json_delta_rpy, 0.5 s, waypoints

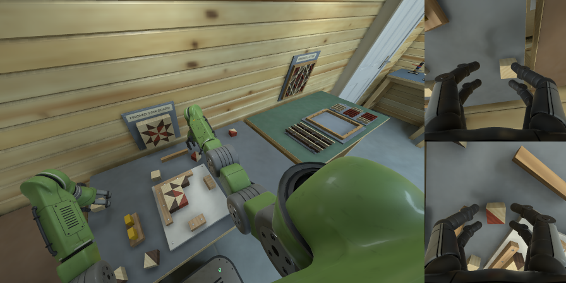R 660 -257 73, 0 0 -100, -90 -45 0, 54, tips 18 -35 146, 18 35 146, -18 35 146, -18 -34 146. L 575 263 86, 20 -3 -98, 25 97 2, 54, tips 18 35 147, 18 -35 147, -18 -34 146, -18 35 147. Base. Camera 105 -41 712, 62 -36 -70, -50 -86 0

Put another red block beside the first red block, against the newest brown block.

{"right": {"position": {"x": 0.0, "y": 0.0, "z": 0.2}, "rotation": {"roll": 0.4, "pitch": -0.4, "yaw": -0.8}, "thumb": {"thumb_x": 0.0, "thumb_y": -0.2, "thumb_z": 0.0}, "index": {"index_x": 0.0, "index_y": -0.5, "index_z": 0.0}, "middle": {"middle_x": 0.0, "middle_y": -0.8, "middle_z": 0.0}, "ring": {"ring_x": 0.0, "ring_y": 0.4, "ring_z": 0.0}}, "left": {"position": {"x": 14.7, "y": 33.1, "z": -16.0}, "rotation": {"roll": -1.6, "pitch": 0.2, "yaw": 7.1}, "thumb": {"thumb_x": 0.0, "thumb_y": 0.7, "thumb_z": 0.0}, "index": {"index_x": 0.0, "index_y": 0.3, "index_z": 0.0}, "middle": {"middle_x": 0.0, "middle_y": -0.3, "middle_z": 0.0}, "ring": {"ring_x": 0.0, "ring_y": -0.2, "ring_z": -0.2}}, "base": {"forward": -0.7, "left": 0.5, "turn_left": 0.0}}
